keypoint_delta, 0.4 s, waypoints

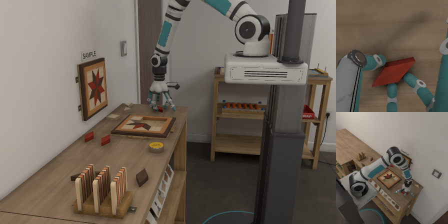R -46 446 1515, 0 100 0, -92 0 -40, 44, tips 0 -30 147, 113 -36 129, 17 24 147, -18 24 147, -109 -35 133. Base. Camera 465, 0 30 95, 100 0 0

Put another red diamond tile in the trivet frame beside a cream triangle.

R500500500478500490522500510t500508498i499500501m495493498r505494498l496499496 B500500500
